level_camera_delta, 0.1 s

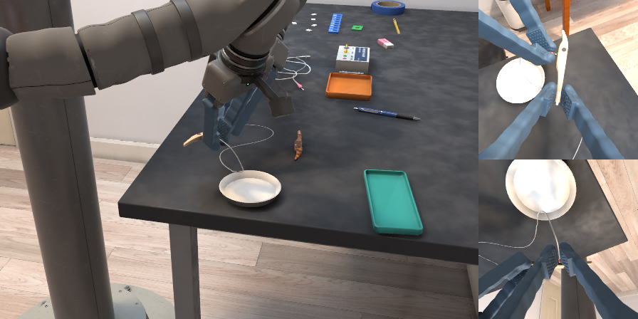R -36 399 798, -25 91 33, -66 9 -75, 2. L -16 409 865, -36 72 -59, -73 18 66, 6. Camera 487, 0 48 88, 100 0 0

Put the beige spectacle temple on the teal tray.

R498501502500500499498 L500500500500500500494
